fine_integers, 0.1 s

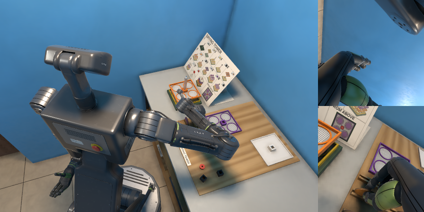R 406 -365 864, 15 9 -99, 56 -83 1, 0, tips 15 37 124, 18 50 125, 6 44 70, -9 40 62, -21 39 56. L -144 284 701, -64 16 75, 77 15 62, 96, tips 15 12 123, 21 -106 124, 4 -106 125, -13 -107 122, -28 -104 102. Base. Camera -364 -386 1854, 61 19 -77, 29 -96 -1
40638,-36457,86379,-29515,-9046,-2584,0,1493,3683,12413,1758,4993,12508,604,4375,6996,-949,4038,6182,-2083,3943,5611,-14442,28383,70079,3761,-6934,-14073,9600,1507,1200,12308,2109,-10565,12424,398,-10619,12530,-1253,-10691,12154,-2813,-10438,10221,0,0,0

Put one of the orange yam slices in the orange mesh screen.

40716,-36447,88645,-29506,-9045,-2585,0,1597,4761,12059,1873,3890,12073,604,4374,6697,-950,4040,5921,-2063,3987,5478,-14460,28386,70074,3746,-6924,-14072,9600,1507,1200,12308,2109,-10564,12424,398,-10618,12530,-1253,-10691,12154,-2813,-10437,10222,1,1,2
